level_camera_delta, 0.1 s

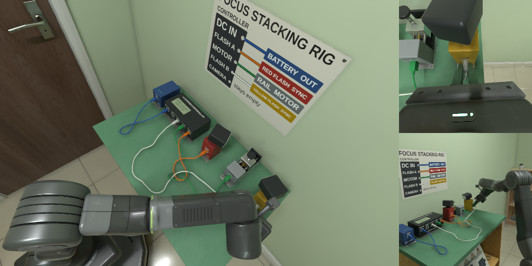R 250 644 148, 46 77 44, 69 0 -72, 11. Base. Camera 701, 9 82 56, 99 -10 0

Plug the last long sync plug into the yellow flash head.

R505500505501500499489 B500500500
